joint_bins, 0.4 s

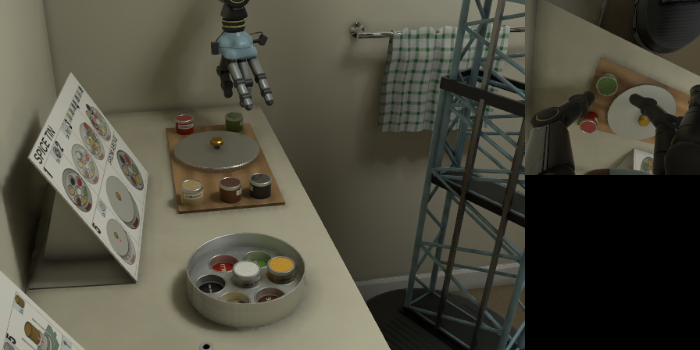R joints 90 71 31 100 -65 31 -100, 313 -563 115, 0 5 -100, 12 99 5, 60, tips 0 -43 176, 30 124 157, 0 40 178, -30 123 159. Torso joints 863. Camera 1235 704 711, -55 -69 -47, -78 62 2

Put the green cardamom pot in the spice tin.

127 135 125 121 127 126 126 101 128 128 128 128 128 128 128 128 128 128 128 128 128
